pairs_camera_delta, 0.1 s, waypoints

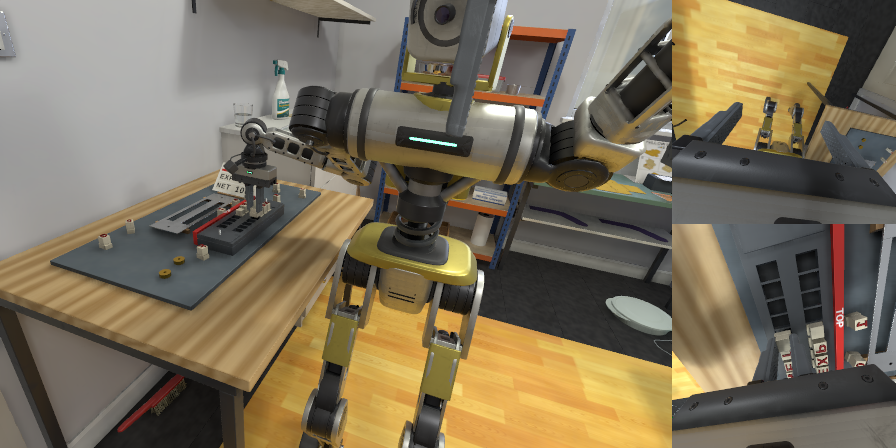R -229 -49 991, -9 90 44, -95 -22 24, 17. L 134 -55 205, -9 90 43, -95 -22 24, 110. Base. Camera 491, 9 -90 -43

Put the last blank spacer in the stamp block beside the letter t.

R: position x=-1 y=+9 z=+5 rotation rx=-0.2 ry=+0.8 rz=-0.1 grip=-4 | L: position x=+1 y=+0 z=+0 | base forward=+0 left=+0 turn_left=+0.0
